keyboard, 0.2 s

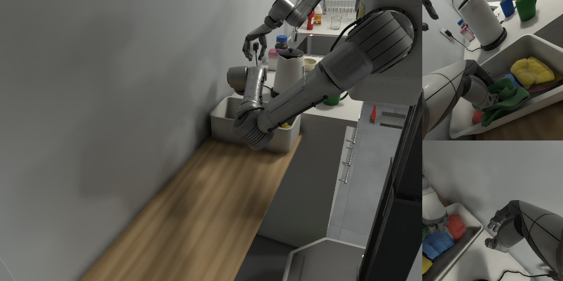R 167 485 1429, 0 100 -1, -98 0 21, 25, tips 15 30 134, 25 71 135, 7 71 135, -11 71 131. L 130 673 1257, 0 100 -1, -39 -1 -92, 10, tips 17 -40 133, 25 -66 135, 7 -67 135, -11 -63 132. Camera 818, -3 54 84, 100 6 0

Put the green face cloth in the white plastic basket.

L> d4 f17 w10 x10
